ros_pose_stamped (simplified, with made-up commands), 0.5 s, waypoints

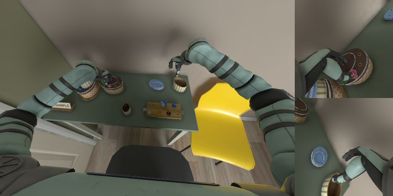R 580 -115 173, 1 0 -100, 90 43 1, 60, tips 13 3 105, 18 75 105, 3 76 105. L 537 285 98, 0 0 -100, -100 2 0, 31, tips 14 -18 104, 20 -61 105, 5 -62 105. Base. Head 4 51. Camera 122 4 570, 55 4 -84, 7 -100 -1
right_pose: {position: {x: 0.5798, y: -0.1154, z: 0.1734}, orientation: {x: 0.536, y: 0.844, z: 0.001, w: 0.004}}
right_gripper: {position: 0.0602}
right_thumb: {thumb_x: 0.0132, thumb_y: 0.0025, thumb_z: 0.1046}
right_index: {index_x: 0.0175, index_y: 0.0751, index_z: 0.1051}
right_middle: {middle_x: 0.0035, middle_y: 0.0756, middle_z: 0.1050}
left_pose: {position: {x: 0.5367, y: 0.2845, z: 0.0985}, orientation: {x: 0.699, y: -0.715, z: 0.000, w: 0.001}}
left_gripper: {position: 0.0312}
left_thumb: {thumb_x: 0.0136, thumb_y: -0.0178, thumb_z: 0.1036}
left_index: {index_x: 0.0201, index_y: -0.0611, index_z: 0.1051}
left_middle: {middle_x: 0.0051, middle_y: -0.0621, middle_z: 0.1049}
base: {forward: 0.0000, left: 0.0000, turn_left: 0.000}
head: {pan: 0.069, tilt: 0.882}

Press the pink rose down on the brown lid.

right_pose: {position: {x: 0.5813, y: -0.1147, z: 0.1725}, orientation: {x: 0.536, y: 0.844, z: 0.001, w: 0.003}}
right_gripper: {position: 0.0606}
right_thumb: {thumb_x: 0.0138, thumb_y: 0.0025, thumb_z: 0.1046}
right_index: {index_x: 0.0175, index_y: 0.0753, index_z: 0.1051}
right_middle: {middle_x: 0.0035, middle_y: 0.0754, middle_z: 0.1051}
left_pose: {position: {x: 0.5378, y: 0.2857, z: 0.0851}, orientation: {x: 0.700, y: -0.714, z: 0.000, w: -0.001}}
left_gripper: {position: 0.0305}
left_thumb: {thumb_x: 0.0128, thumb_y: -0.0180, thumb_z: 0.1046}
left_index: {index_x: 0.0201, index_y: -0.0614, index_z: 0.1051}
left_middle: {middle_x: 0.0051, middle_y: -0.0623, middle_z: 0.1054}
base: {forward: 0.0000, left: 0.0000, turn_left: -0.001}
